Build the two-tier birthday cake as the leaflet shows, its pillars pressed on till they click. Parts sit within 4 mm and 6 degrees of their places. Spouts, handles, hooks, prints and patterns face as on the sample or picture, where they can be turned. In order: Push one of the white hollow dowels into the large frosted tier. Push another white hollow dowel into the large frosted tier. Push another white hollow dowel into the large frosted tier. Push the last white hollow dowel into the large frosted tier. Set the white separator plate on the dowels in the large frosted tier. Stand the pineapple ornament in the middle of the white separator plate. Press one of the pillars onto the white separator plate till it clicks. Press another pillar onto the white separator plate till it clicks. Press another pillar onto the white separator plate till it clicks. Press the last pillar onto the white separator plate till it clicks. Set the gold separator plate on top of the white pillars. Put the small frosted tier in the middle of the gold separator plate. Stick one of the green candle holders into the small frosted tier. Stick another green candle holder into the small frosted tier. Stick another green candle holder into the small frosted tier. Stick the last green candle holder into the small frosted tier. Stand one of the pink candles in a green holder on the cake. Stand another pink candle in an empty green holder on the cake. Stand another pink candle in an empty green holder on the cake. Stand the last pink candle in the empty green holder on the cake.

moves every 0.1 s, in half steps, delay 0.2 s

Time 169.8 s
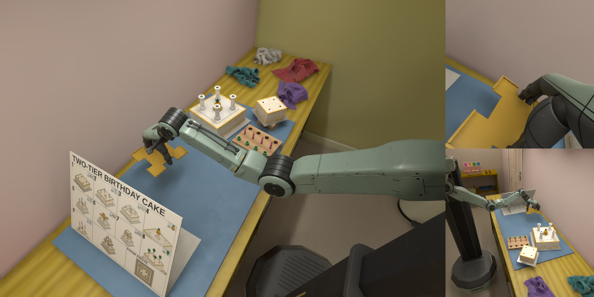C549 R440662387498600502426498567103t519496649i531619651m508618650r487552568e542627334

R556448577
R559454579499502498500
R557460581
R559466585500502500500
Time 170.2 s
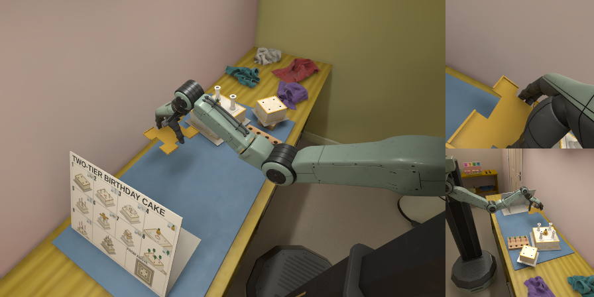C549 R452650404498600502426497567103t519496649i531619651m508618650r487552568e546626343

R561472584
R561476584
R561480586500502500500
R563486585
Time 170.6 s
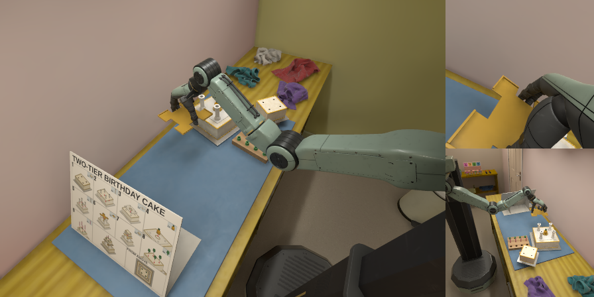C549 R463644420498600501427498568103t519496649i531619651m508618650r487552568e550623353

R563488585
R564496587502502499500
R562500588
R560506582500502500500
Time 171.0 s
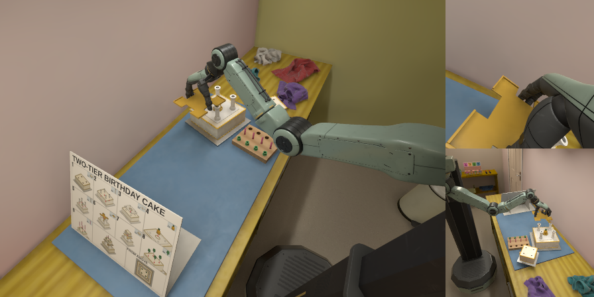C549 R478641442498600501427498569103t519496649i531619651m508618650r487552568e557619364

R556512577
R544516563
R533514543502502499500
R520512527
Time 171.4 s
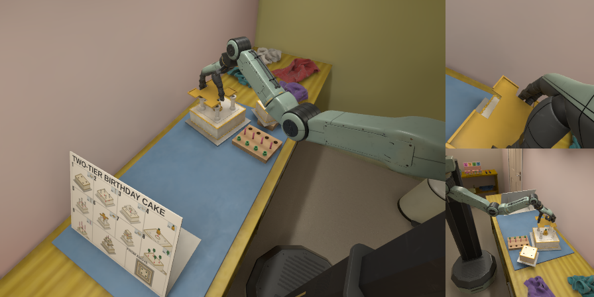C549 R491643460499600501428499569103t519496649i531619651m508618650r487552568e563613374

R511508513
R504502505
R501500502501502502500
hold
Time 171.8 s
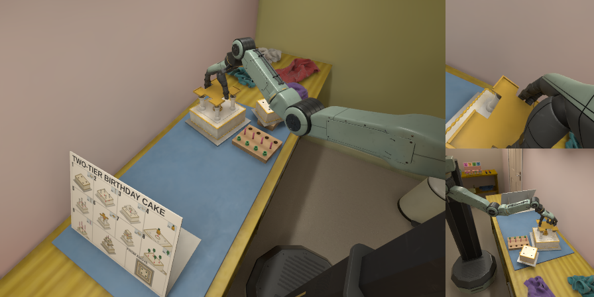C549 R495645465499600501428498570103t519496649i531619651m508618650r487552568e566611377

R502500499500500500500
hold
R501506497501500502500
R501514497501502504500
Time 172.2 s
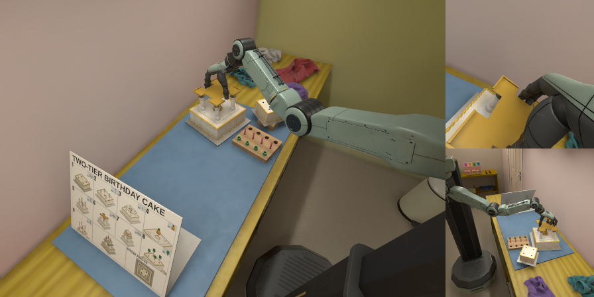C549 R495645465498600501429498570103t519496649i531619651m508618650r487552568e566611377

R501518497
R500514500
R500516500
R500516500
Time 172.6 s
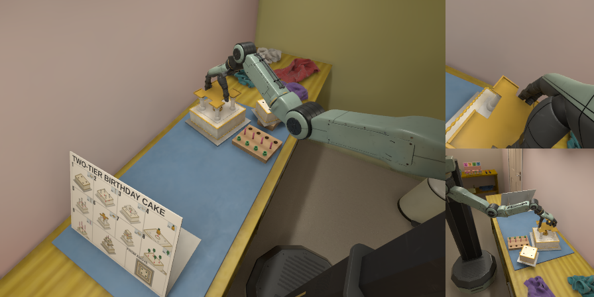C549 R495648465497600502430496571103t519496649i531619651m508618650r487552568e567613376

R500514500
R500512500
hold
hold
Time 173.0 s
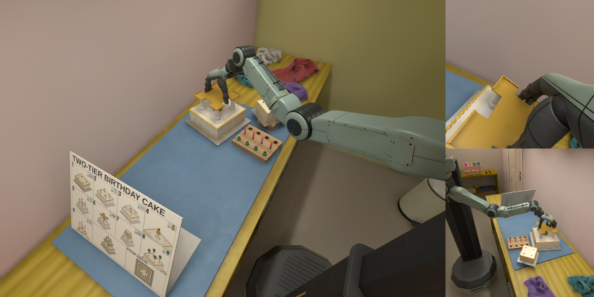C549 R495652465497600502429496571103t519496649i531619651m508618650r487552568e567614376

hold
Rt500513502i500496502m500491501
R499502498t500504501i500499501m500497501
R499500498t500499500i500499500m500501500
R500500500i499500500
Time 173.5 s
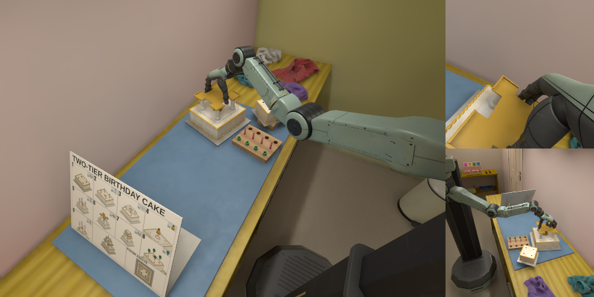C549 R495652465497600502430496571104t519496649i531620651m508618650r487552568e567614376

R502498499i500501500
R502494499t500500501i500501500m500501500
R500484500t500498500i500501500m500503500
R500472500t500494499i500502499m500507500r500499503
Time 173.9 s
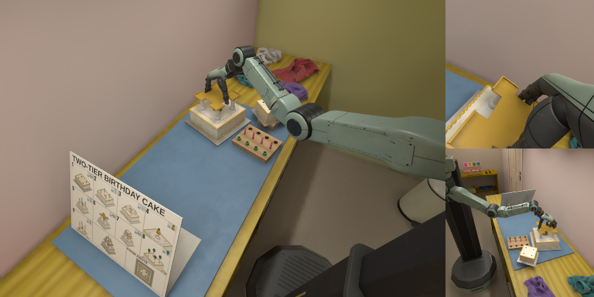C549 R495651465497600502430497571107t519494649i530621651m508619650r487552568e567614376

R500466500t501494499i500503499m500506500r500499506
R500468500i500505499m500503500r500499506
R500476500r500499506
R500484500r500498505
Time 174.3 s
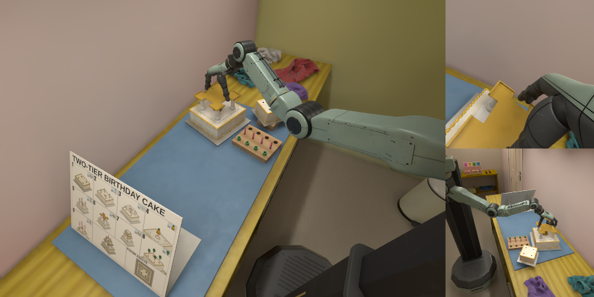C549 R495646465497600502430496571115t519488648i530620651m508626650r487551572e567613376

Rr500498504
Ri500501500r500499503
hold
hold
